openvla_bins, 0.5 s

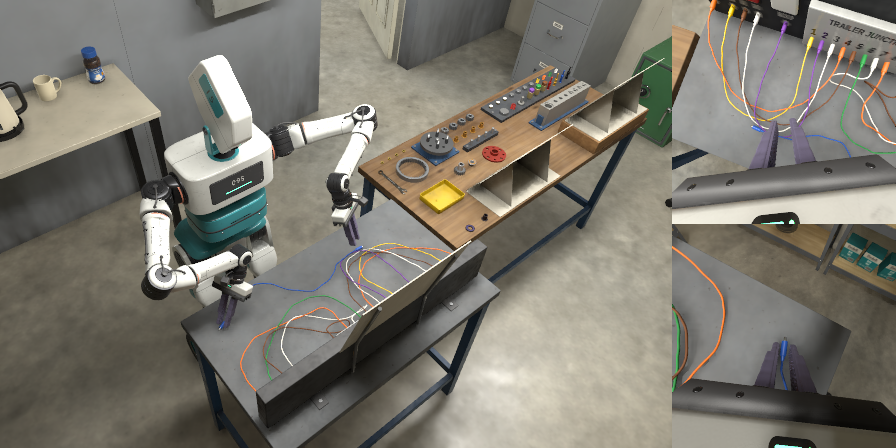R -386 336 1974, -28 90 33, -88 -38 30, 19. L 65 55 2064, 23 74 63, -38 67 -64, 22. Base. Camera 1716, 4 -67 -74

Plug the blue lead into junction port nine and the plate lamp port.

126 126 124 128 128 128 0 128 128 128 128 128 128 44 128 128 128
